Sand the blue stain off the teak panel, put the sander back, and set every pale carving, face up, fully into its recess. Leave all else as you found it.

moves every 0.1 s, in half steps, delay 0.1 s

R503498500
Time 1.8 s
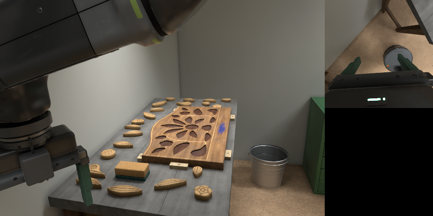C519 R451568326500600500581500558110e531474294

B501498501
B504492504
B508484509
B512476513
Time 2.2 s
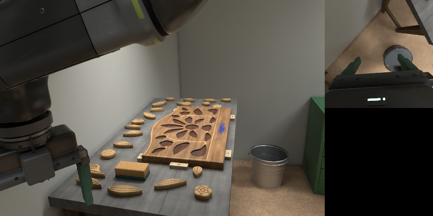C519 R452568326500600500581500559110e531474295

B515468517
B519461521
B522455525
B525450528
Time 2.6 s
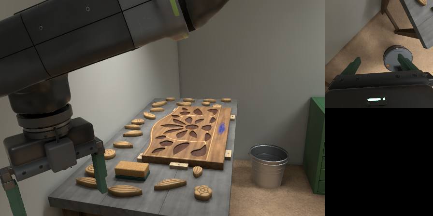C519 R457568333500600500578500563110e537473305

B527445530
B529442532
B531439534
B532437535
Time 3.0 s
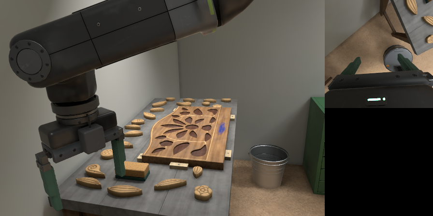C519 R464568344500600500571500570110e546473323

B532437535
B532438535
B531439534
B530441532
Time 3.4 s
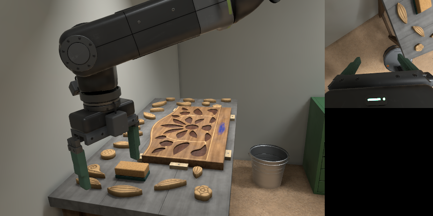C519 R471568358500600500564500577110e555474345

B528444530
B525449528
B522455526
B519461522
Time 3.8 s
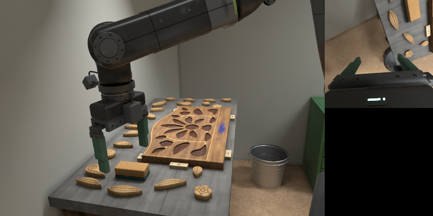C519 R475568370500600500557500582110e560474365

B516467518
B513475514
B509483509
B504491505
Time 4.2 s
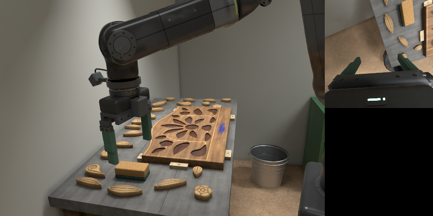C519 R477568377500600500552500585110e562474377

B502495503
B505491505
B511482509
B518471515
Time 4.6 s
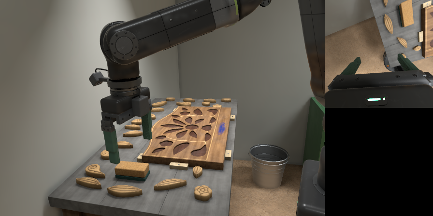C519 R477568378500600500551500586110e563474381

B524463520
B528456524
B531451527
B534446529
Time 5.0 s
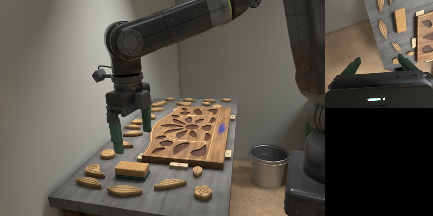C519 R477568389500600500546500589110e563473395

B536444530
B537443531
B536445530
B533448529
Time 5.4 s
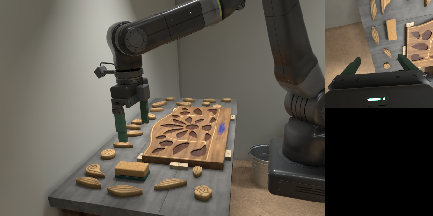C519 R476568404500600500537500593110e561474417

B530453526
B526459522
B521466518
B516475514
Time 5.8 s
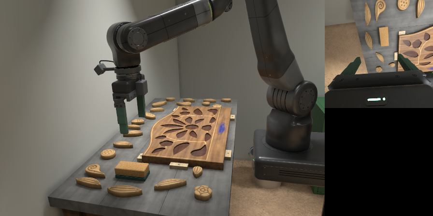C519 R474568416500600500530500595110e557474436

B510485509
B504494503
hold
hold
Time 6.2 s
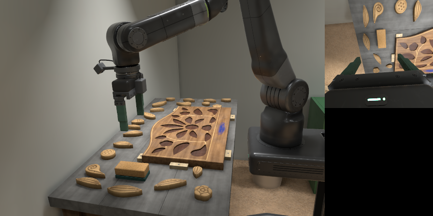C519 R473568419500600500528500596110e556473443

hold
hold
hold
R503502503
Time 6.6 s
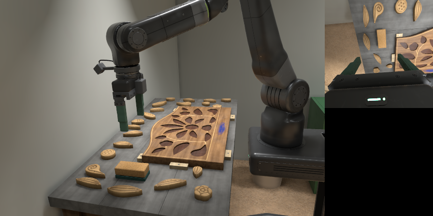C519 R473568419500600500528500596110e556474443

R500524503
R497554506500500500460
R491590513500500500460
R487614520499500501460
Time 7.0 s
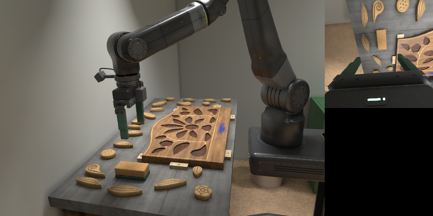C519 R473576420500600500528500596109e553475442

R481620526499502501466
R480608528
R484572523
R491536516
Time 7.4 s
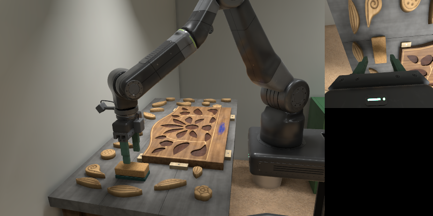C519 R468601425500600500529500596066e541483439

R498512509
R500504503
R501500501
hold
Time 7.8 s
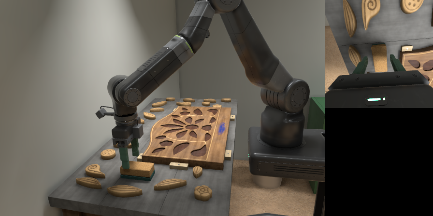C519 R467604426500600500529500596066e538486439

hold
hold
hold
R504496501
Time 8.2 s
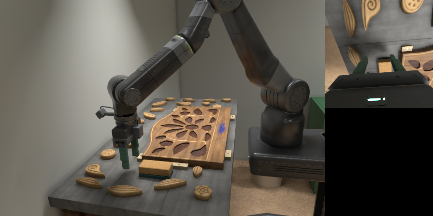C519 R467604426500600500529500596066e538486439

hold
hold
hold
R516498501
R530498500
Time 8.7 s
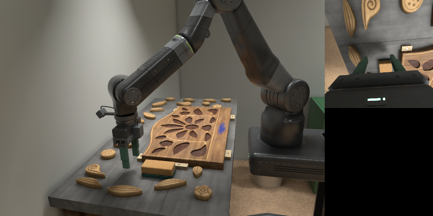C519 R468604426500600500529500596066e538486439

R548496500
R562498500
R569498498
R566500498
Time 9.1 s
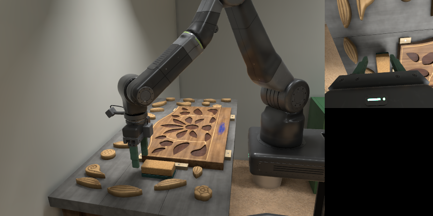C519 R477603426500600500529500596066e544481440

R552504499
R538510500
R521520500
R507526501
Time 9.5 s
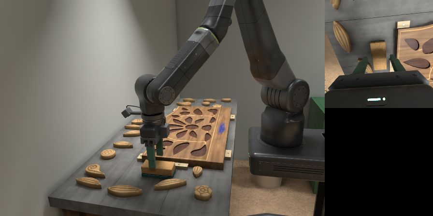C519 R488605426500600500529500596066e549478439

R501530501
R501530501
R501522501
R501514501500500500460
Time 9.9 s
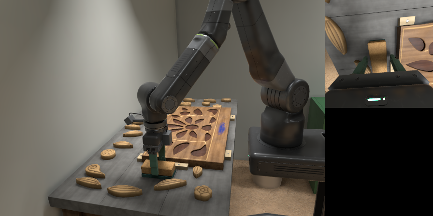C519 R489611426500600500529500596066e546480437

R501506501500500500460
R501502501500500500460
R501498501500500500460
R501498501500500500490
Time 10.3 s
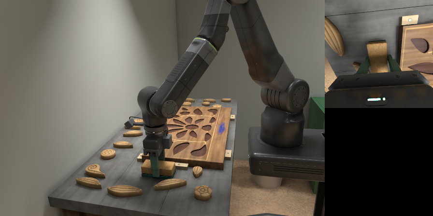C519 R489613426500600500529500596047e545482437

R501500501500500500490
R501498501500500500490
R501490501
R501480501
R503468503
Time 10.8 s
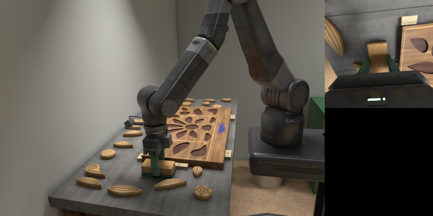C519 R489612426500600500529500596046e545481437

R504460504500498500500
R515456513500490500500
R528458523500480500500
R549470542500466500500
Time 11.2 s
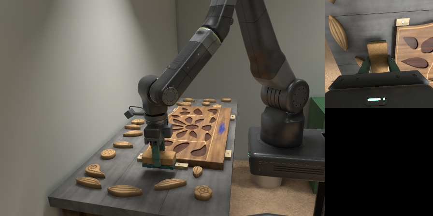C519 R490604427500600500524500597046e550477440

R568482556500452500500
R581490568500442500500
R589496575500436500500
R592500578500434500500
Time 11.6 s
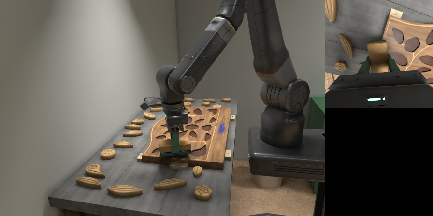C519 R505601440500600500487500599046e561470447

R592500578500432500500
R592498578503432500500
R593498579503434500500
R592498578501434499500
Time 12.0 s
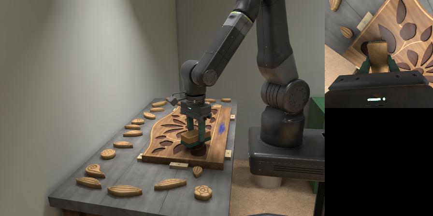C519 R524601456499600500441500581046e573465456

R589500578501434499500
R583502572501438499500
R572504563500446500500
R553508546500460500500
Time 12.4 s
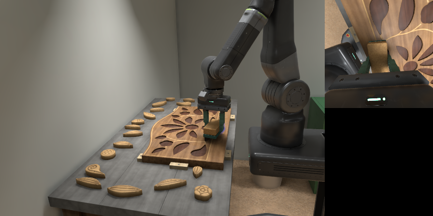C519 R543601472500600499411500545046e585461463

R534512528503474500500
R516514515503486500500
R506516505
R501516501
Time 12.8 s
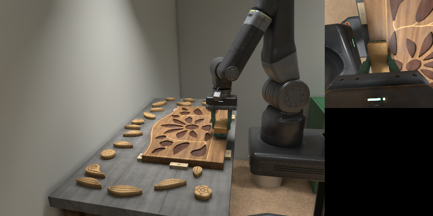C519 R549604478500600500404500529046e587461465

R500514500
R499510501
R500506500
R500504500500500500500
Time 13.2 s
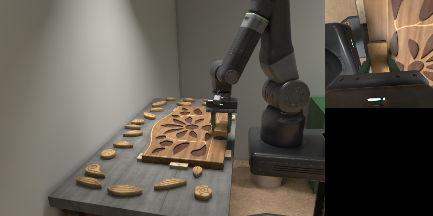C519 R549606478500600500404500530046e582462465

hold
hold
R502504510
R507508525
R514508550
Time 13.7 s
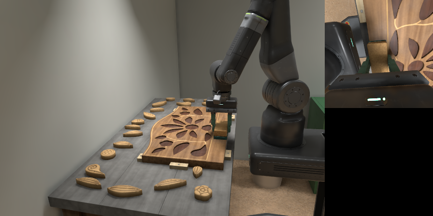C519 R550606479500600500404500530046e582462465

R524510578
R530510595
R532510599
R528510588
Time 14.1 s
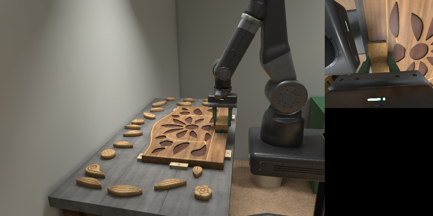C519 R554606495500600500404500530046e581462471

R522510565
hold
R498512493
R488512457
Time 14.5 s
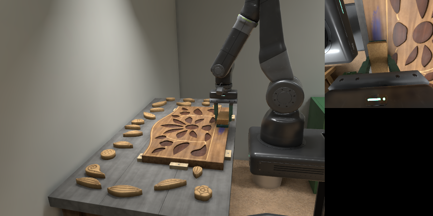C519 R558606505500600500404500530046e580463477

R478512423
R471512404
R468512398
R473512411
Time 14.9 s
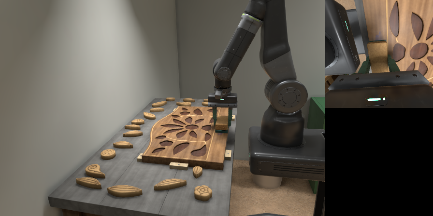C519 R553606490500600500404500529046e581462471

R480512433
R491510468
R500510506
R512510543
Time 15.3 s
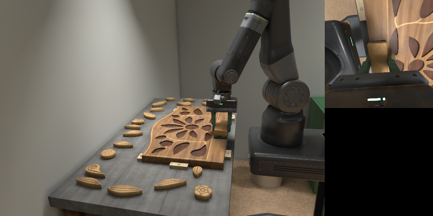C519 R550606479500600500404500529046e582462465

R523510575
R530512595
R532512602
R528512588
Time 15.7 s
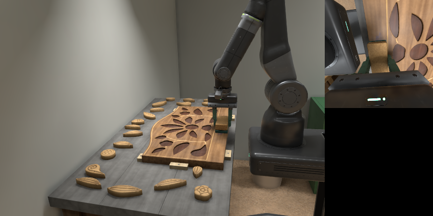C519 R554606495500600500404500529046e581462471

R522512565
hold
R500512494
R488512457
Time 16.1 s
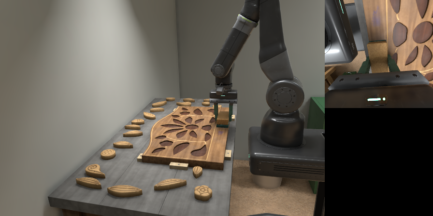C519 R558606505500600500404500530046e580463477

R476512422
R471512404
R470512400
R473512411
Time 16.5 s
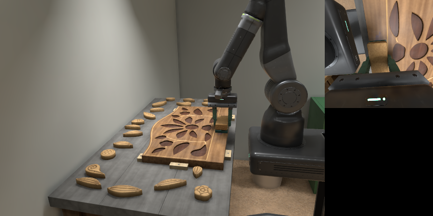C519 R553606490500600500404500529046e581462471

R480512433
hold
R500512506
R512512543
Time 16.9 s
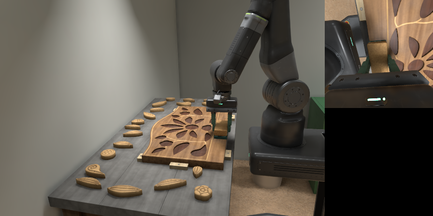C519 R550606479500600500404500529046e582462465

R523512575
R530512595
R532512602
R530512589
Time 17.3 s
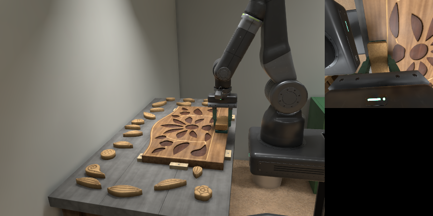C519 R554606495500600500404500529046e581462471

R522512565
hold
R498512493
R488512457
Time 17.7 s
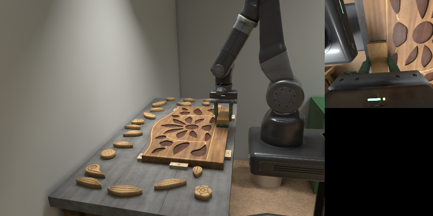C519 R558606505500600500404500530046e580463477

R478512423
R471512404
R470512400
R473512411
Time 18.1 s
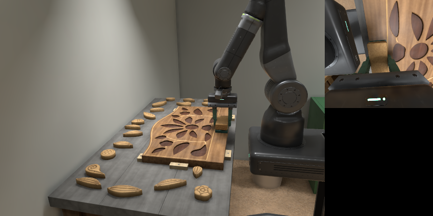C519 R553606490500600500404500529046e581462471

R480512433
R488512460
R493512480
hold
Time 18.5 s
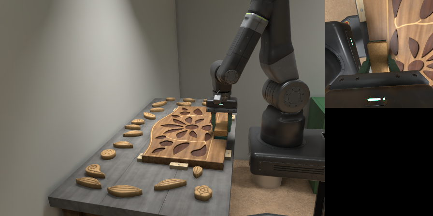C519 R550606478500600500404500529046e582462465

hold
R499498499
R498494496
R498484493500506500500
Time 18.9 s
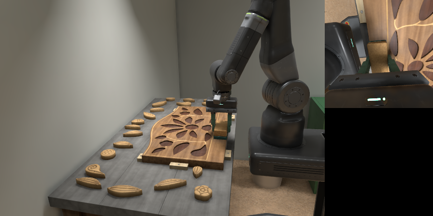C519 R549606478500600500404500529046e582462465

R495474490500514500500
R489474482500528500500
R485482472500542500500
R478490464500556500500
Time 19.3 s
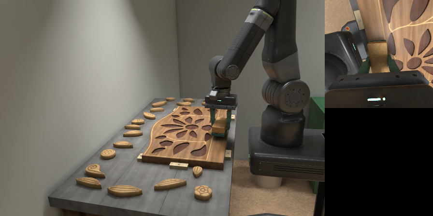C519 R548601475500600501410500544046e589461465

R475496459499564501500
R474500455499568501500
R474500455499570499500
R475500459499564499500
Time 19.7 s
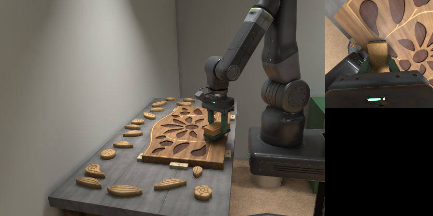C519 R543600466500600501440499580046e588461463

R480500466499556501500
R486500474499542501500
R492500482500528500500
R497500492500514500500
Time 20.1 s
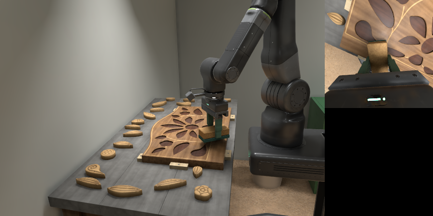C519 R539601459500600500473500596046e585462460

R499500499
hold
hold
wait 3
R499502501
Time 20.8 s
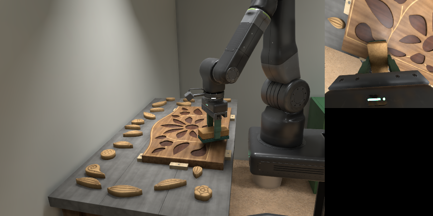C519 R538601458500600501477499597046e584462459

hold
hold
hold
R494498497500502500500
R487498494499506499500
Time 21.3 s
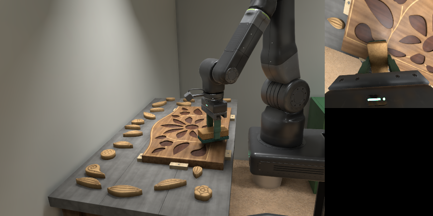C519 R538601458500600501477499597046e584462459

R465500485499510499500
R439500475499514501500
R413500462500518500500
R394498453500522500500
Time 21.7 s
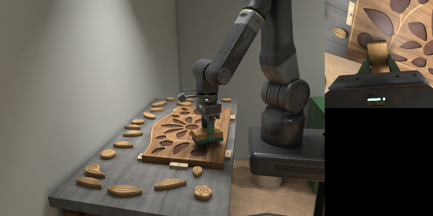C519 R530601455500600500484500599046e578463457

R384498449499524501500
R383500448499524501500
R381500446499524501500
R380498448500526500500
